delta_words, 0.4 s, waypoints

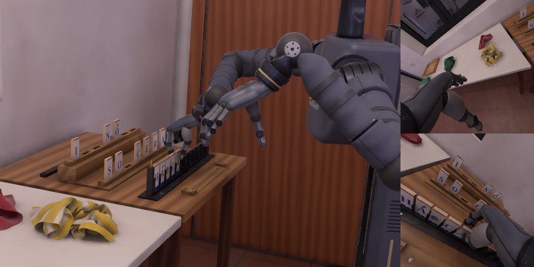R -34 578 1941, -3 100 0, -94 -3 35, 7, tips 14 35 125, 23 57 126, 6 58 125, -10 43 56, -22 41 51. L 93 361 1342, 0 100 0, 100 0 3, 96, tips 15 12 123, 21 -106 124, 4 -106 125, -13 -107 122, -28 -104 102. Base. Camera 654, 2 25 97, 100 -6 0

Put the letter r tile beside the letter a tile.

R left 1 up 10 tipaway 0 open 15t501493500i500509500m500508500r500498504l500499503 L right 0 B500500500
